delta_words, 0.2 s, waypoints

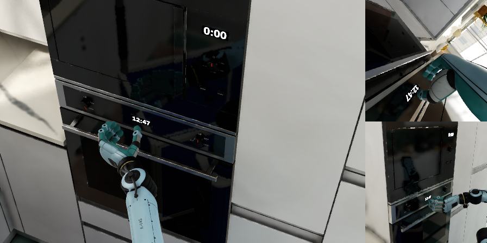R -158 1296 1238, 23 -3 97, -90 38 23, 42, tips 18 26 148, 25 85 149, 5 86 149, -15 87 145, -33 89 130. Camera 2391, 0 71 70, 100 0 0

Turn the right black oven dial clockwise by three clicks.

R right 43 down 1 near 21 tipaway 1 cw 2 tipright 8 open 1t500500500i500501500m500500500r500499500l500500500
